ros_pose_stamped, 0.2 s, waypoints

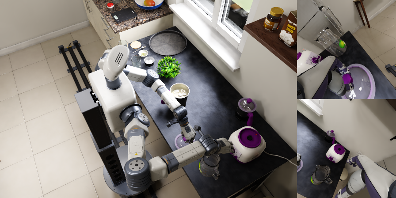R 371 -502 1188, 0 0 -100, 100 0 0, 96, tips 15 -12 123, 21 106 124, 4 106 125, -13 107 122, -28 104 102. L 383 -241 836, 0 -1 -100, -9 100 -1, 21, tips 15 -18 125, 21 -51 125, 4 -57 126, -12 -48 122, -28 -51 110. Base. Camera -127 -844 2359, 24 55 -80, 89 -46 -5
right_pose: {position: {x: 0.3710, y: -0.5023, z: 1.1877}, orientation: {x: 0.707, y: 0.707, z: 0.000, w: 0.000}}
right_gripper: {position: 0.0960}
right_thumb: {thumb_x: 0.0149, thumb_y: -0.0120, thumb_z: 0.1231}
right_index: {index_x: 0.0211, index_y: 0.1056, index_z: 0.1242}
right_middle: {middle_x: 0.0039, middle_y: 0.1063, middle_z: 0.1253}
right_ring: {ring_x: -0.0126, ring_y: 0.1067, ring_z: 0.1216}
right_little: {little_x: -0.0281, little_y: 0.1044, little_z: 0.1022}
left_pose: {position: {x: 0.3829, y: -0.2408, z: 0.8355}, orientation: {x: -0.043, y: 0.999, z: -0.003, w: 0.001}}
left_gripper: {position: 0.0210}
left_thumb: {thumb_x: 0.0152, thumb_y: -0.0178, thumb_z: 0.1246}
left_index: {index_x: 0.0210, index_y: -0.0507, index_z: 0.1253}
left_middle: {middle_x: 0.0038, middle_y: -0.0568, middle_z: 0.1257}
left_ring: {ring_x: -0.0124, ring_y: -0.0484, ring_z: 0.1221}
left_little: {little_x: -0.0280, little_y: -0.0506, little_z: 0.1098}
base: {forward: 0.0000, left: 0.0000, turn_left: 0.000}

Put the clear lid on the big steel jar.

right_pose: {position: {x: 0.3717, y: -0.5026, z: 1.1876}, orientation: {x: 0.707, y: 0.707, z: 0.000, w: 0.000}}
left_pose: {position: {x: 0.3833, y: -0.2394, z: 0.8325}, orientation: {x: -0.044, y: 0.999, z: -0.001, w: 0.001}}
left_gripper: {position: 0.0000}
left_thumb: {thumb_x: 0.0202, thumb_y: -0.0681, thumb_z: 0.1031}
left_index: {index_x: 0.0186, index_y: -0.0266, index_z: 0.1120}
left_middle: {middle_x: 0.0048, middle_y: -0.0428, middle_z: 0.1182}
left_ring: {ring_x: -0.0124, ring_y: -0.0470, ring_z: 0.1219}
left_little: {little_x: -0.0279, little_y: -0.0489, little_z: 0.1097}
